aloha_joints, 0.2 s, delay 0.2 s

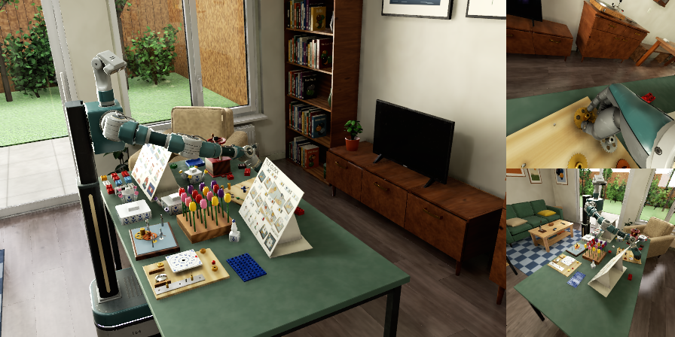R joints 71 21 -91 37 50 -41 80, 789 -216 804, 17 20 -96, 79 -61 1, 12, tips 15 28 125, 15 66 126, 6 44 74, -10 40 66, -22 39 60. Torso joints 705. Base. Camera -90 -2203 1787, 34 86 -38, 92 -38 -4
[1.231, 0.366, -1.588, 0.641, 0.877, -0.723, 1.400, 0.13, 0.015, 0.028, 0.125, 0.015, 0.066, 0.126, 0.006, 0.044, 0.074, -0.010, 0.040, 0.066, -0.022, 0.039, 0.060, 0.705, 0.000, 0.000, 0.000]

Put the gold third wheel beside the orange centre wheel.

[1.230, 0.362, -1.588, 0.636, 0.879, -0.722, 1.398, 0.04, 0.015, 0.034, 0.125, 0.015, 0.059, 0.126, 0.006, 0.044, 0.074, -0.010, 0.041, 0.065, -0.021, 0.040, 0.059, 0.705, 0.000, 0.000, 0.000]
